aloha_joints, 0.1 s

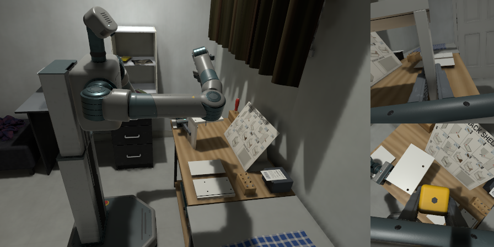R joints 87 6 -69 100 -109 99 -126, 600 114 407, 31 20 -93, 56 -83 1, 42. L joints 11 35 -15 70 -50 80 -104, 540 240 85, 17 -99 0, -98 -17 1, 16. Torso joints 753. Base. Camera 263 -1051 909, 15 86 -50, 99 -15 4
[0.198, 0.602, -0.264, 1.217, -0.880, 1.397, -1.807, 0.12, 1.516, 0.109, -1.199, 1.745, -1.902, 1.731, -2.202, 0.33, 0.753, 0.000, 0.000, 0.000]

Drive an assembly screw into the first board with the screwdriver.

[0.200, 0.606, -0.273, 1.212, -0.873, 1.395, -1.816, 0.00, 1.553, -0.005, -1.189, 1.693, -1.878, 1.739, -2.219, 0.25, 0.754, 0.000, 0.000, 0.000]
